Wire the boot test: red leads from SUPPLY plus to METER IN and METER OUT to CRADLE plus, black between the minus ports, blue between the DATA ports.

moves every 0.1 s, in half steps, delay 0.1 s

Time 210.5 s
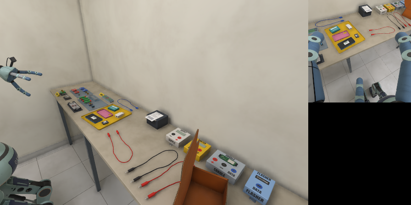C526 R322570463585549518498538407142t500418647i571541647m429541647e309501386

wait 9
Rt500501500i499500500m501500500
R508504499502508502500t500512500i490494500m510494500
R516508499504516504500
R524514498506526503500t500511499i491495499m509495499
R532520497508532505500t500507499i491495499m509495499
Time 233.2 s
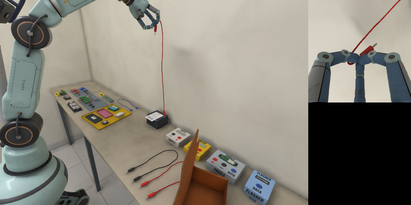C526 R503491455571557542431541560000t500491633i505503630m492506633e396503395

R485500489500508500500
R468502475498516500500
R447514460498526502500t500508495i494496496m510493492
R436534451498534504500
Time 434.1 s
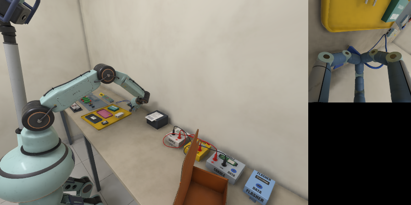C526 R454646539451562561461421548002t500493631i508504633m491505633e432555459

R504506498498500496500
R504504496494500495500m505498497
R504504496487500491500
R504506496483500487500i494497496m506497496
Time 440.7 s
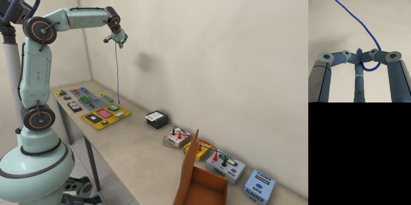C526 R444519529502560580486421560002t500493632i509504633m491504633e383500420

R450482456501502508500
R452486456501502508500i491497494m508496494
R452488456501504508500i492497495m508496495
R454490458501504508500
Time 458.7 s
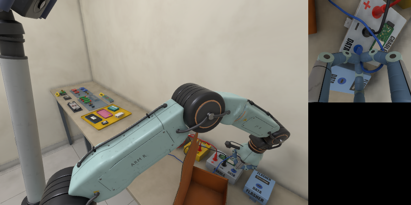C526 R597636371490597524575492565002t500493632i509504634m491504634e528543333

R502502496
R500500496498500498500
R500500498496500496500
R500502500494500495500
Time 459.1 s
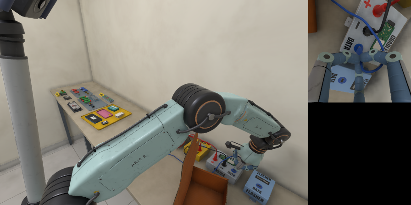C526 R598636370490597523575492565002t500493632i509504633m491504634e528543333

R498502500491500493500
R496502504489502491500t500506496m511495492
R493504507487500489500
R493510509487500487500i488495492
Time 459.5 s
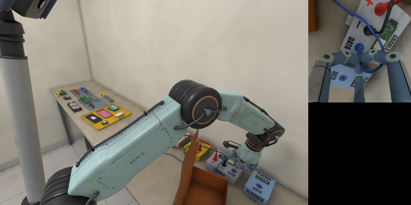C526 R597636370495598518575492565002t500493632i509504633m491504634e526540334

R493516507487500489500t500507495i487494490m513494490
R494518504492500495500i486493489m514493489
R496522502t500508495
R498526500
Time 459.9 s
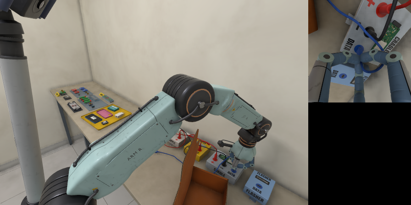C526 R596637371503599510575491566002t500493631i509504633m491504633e523538337

R498526500
R498530500
R500534500
R500534500
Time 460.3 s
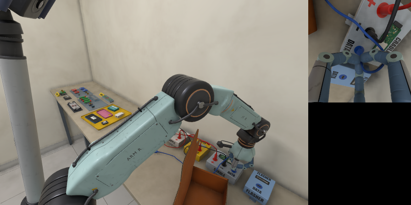C526 R596638372504599510575491566002t500493631i510504632m491505632e523538337

hold
R502524500
R502514500
R502508500
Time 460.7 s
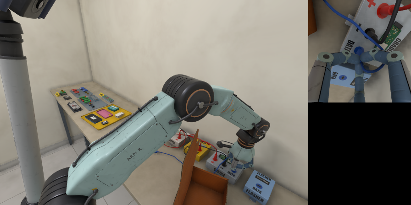C526 R596638372503599510575491566003t500493631i510504632m491504632e523538337

R502500500
R502498500
R502496500
hold
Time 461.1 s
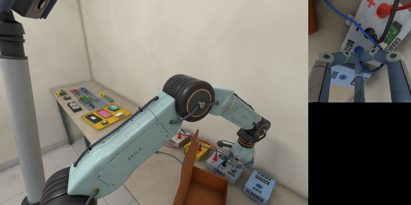C526 R596638372502600509575492566002t500493633i510503633m492504633e523538337

R500496500
hold
hold
R500502500
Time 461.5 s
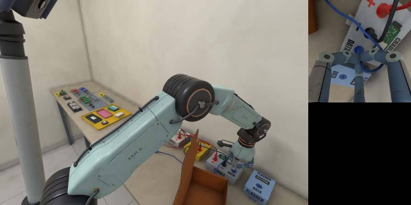C526 R596637372502600509575492566002t500493633i510503634m491504633e523538337

R500504500i485494489
R500506500t500504496i489496492m509496493
Rt500497498i497501496m501500497
Rt500492500i503504499m496503499
Rt500492501i504505500m495504500
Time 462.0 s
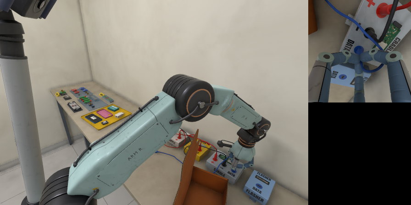C526 R596638372503599510575492566002t500492632i510503633m491504633e523538337

Ri505505501m495505501
Ri504504501
Rm499501500
Ri502502500
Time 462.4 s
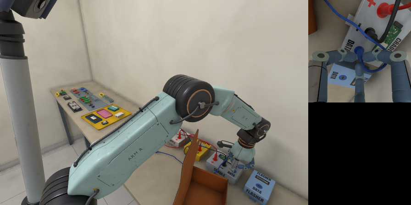C526 R596638372503600510575492566015t500485633i513508632m486508632e523538337

hold
Ri501501500
Ri500501501
Ri500500501
R500496498t500495500i504502501m496502501
R500474494i505503500m496502500
R499448488
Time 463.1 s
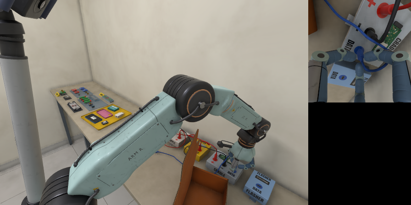C526 R596638371503600510575492566018t500483633i515509633m486509633e523538337

R499422490i504502500
R500400496i500499500
R491396515502494500500
R479404534506486500500i498498500
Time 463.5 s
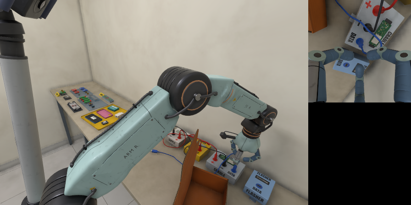C526 R596622370503599510575491566027t500479633i520512633m482510632e519531334

R464412547510480499500
R452418552510476499500
R442426555510476501500
R434434556512476501500
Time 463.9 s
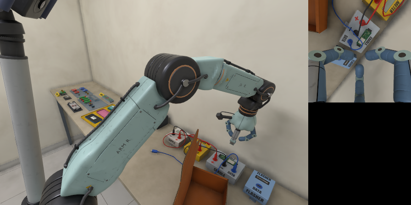C526 R588602379502599516565487575026t500479633i518510633m482510632e510523334

R424444556510474503500
R418456553508474503500
R412476551506476505500
R406490550507474507500
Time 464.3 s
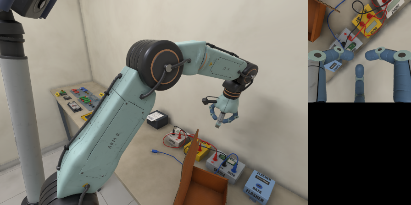C526 R572590391498597523550482585026t500479633i518510633m482510632e500516335

R405506546505476510500
R405520542503476510500
R407538536503474510500
R410552531503474508500
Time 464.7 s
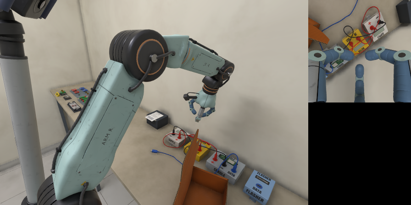C526 R551590402488596524534481592026t500479633i518510633m482510632e493512335

R422566522501476508500
R427578518499476508500
R439586511498476506500
R446590506498474506500
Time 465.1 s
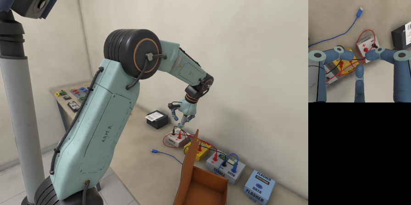C526 R533605407478595521517482597026t500479633i518510633m482510632e490512339

R452594504498474504500
R456598504500476504500
R462588505500478502500
R468574503500478502500
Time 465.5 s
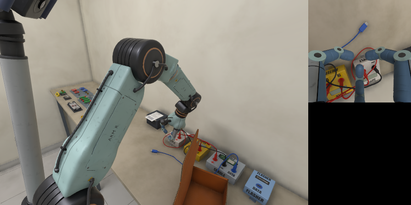C526 R522626409470594515498483599026t500479633i518510633m482510632e493518346

R474558502500482502500
R484540501502486500500
R492520501
hold
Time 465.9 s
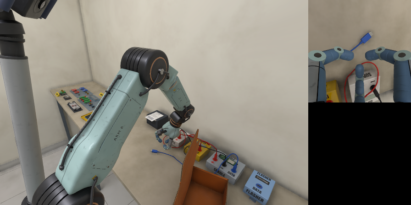C526 R516639409468594511484483597026t500479633i518510633m482510632e496523352

hold
hold
R486518503500494500500
R471538508498490500500
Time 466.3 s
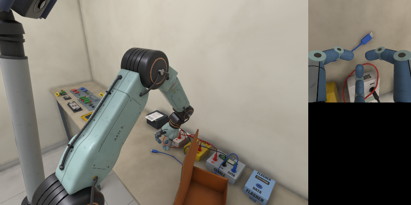C526 R515640409468594511483483597026t500479633i518510633m482510632e496523353

R463552511498488500500
R465554509500486500500
R478546506
R492532503
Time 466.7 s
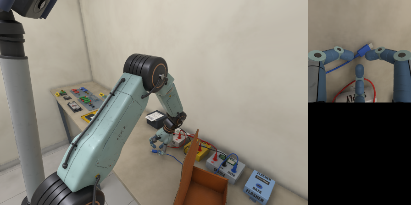C526 R508651412467594507474483595026t500479633i518510633m482510632e496528358

R500516500
hold
hold
hold
R498502502
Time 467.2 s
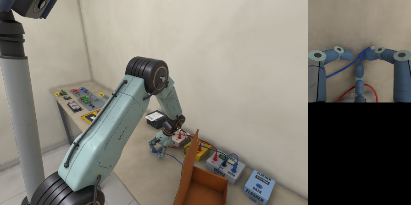C526 R508654412467594508474483595026t500479633i518510633m482510632e497530360

R498506504500498500500
R498508506
R500510506
R500510506
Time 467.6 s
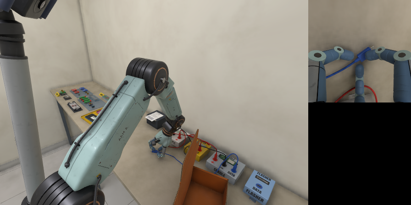C526 R508655413467594507473483595025t500479633i518510633m482510632e497531361

R500500500
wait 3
R500500500
hold
Ri499500499
Rt500502499i496498498m503498499
R500504500t500503498i495498497m504498498
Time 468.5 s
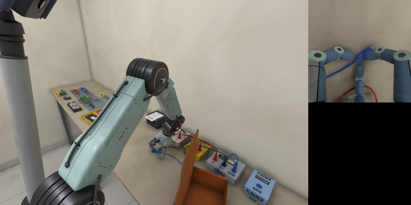C526 R508655413467594507473483595025t500479633i518510633m482510632e497532361

Ri496498498
R500504500m502499499
R500504500t500501500i499499500m501499500
R500504500t500501500i498499500m502499499
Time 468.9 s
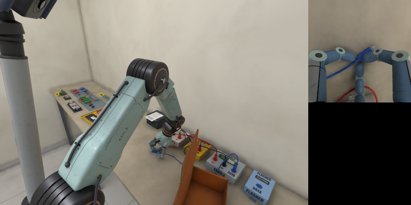C526 R508656413467594507473483595017t500483630i514508630m486508630e497532362

R500506500t500502500m502498499
Rt500503500i496498499m503498499
Rt500503500i495497499m503498499
Rt500503499m504498498
Ri496497499
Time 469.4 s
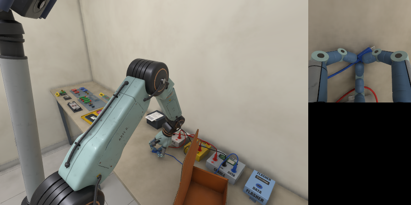C526 R508656413467594508473483595011t500486630i511507629m489506630e497532362

Rt500503499i496498500m504498498
R500500500
Rm504497498
Ri498499501m504497499
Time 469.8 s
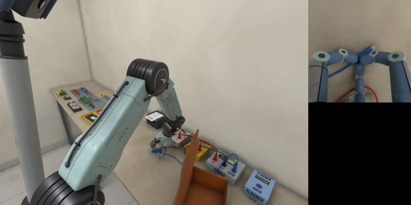C526 R508656413467594507473483595006t500487630i508505628m490506629e497532362

Rt500503500
Rt500503499i498499500m503498499
Rt500504498i498499500m504498498
R500504500t500504498m504497498
R500508500
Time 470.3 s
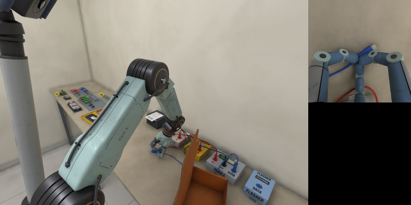C526 R508656413467594507473483595003t500488631i506504628m491505630e497532362

R498508500t500504498
Ri498499501m505497498
Rm505497497
hold
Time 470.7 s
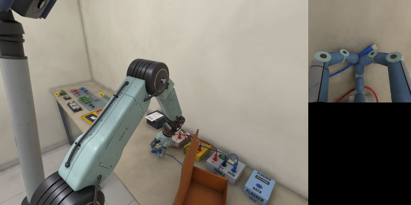C526 R508656413467594507473483595002t500489631i506503627m492505631e497532362

hold
R498504500t500504498i497498500
R498500500m506497496
R500498500
R500496500t500505498
R500494500t500503498i499499501m504498497
R500494500
